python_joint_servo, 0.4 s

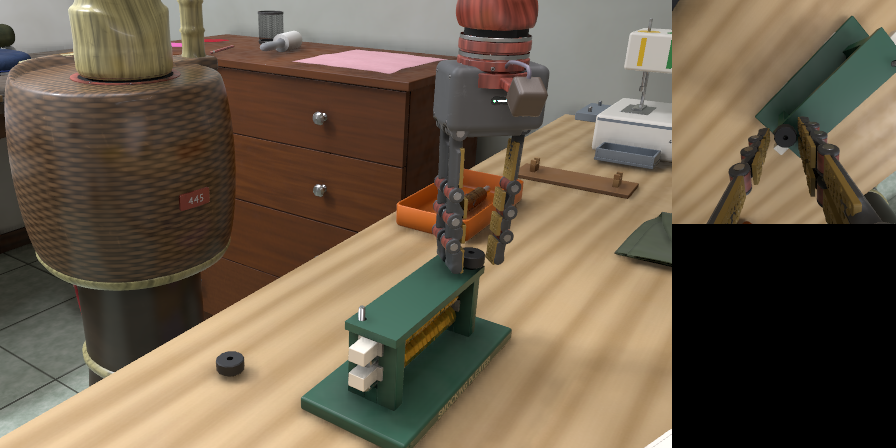R joints 6 43 21 61 0 55 -148, 766 -76 116, -1 0 -100, -62 -79 0, 35. Torso joints 250. Camera 1055 -620 383, -61 70 -38, 75 66 1
arm.servo_j([0.103, 0.756, 0.366, 1.065, -0.001, 0.954, -2.581])
arm.gripper.move(0.035)
torso.move(0.250)

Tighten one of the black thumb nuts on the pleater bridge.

arm.servo_j([0.103, 0.754, 0.367, 1.067, 0.000, 0.952, -2.880])
arm.gripper.move(0.021)
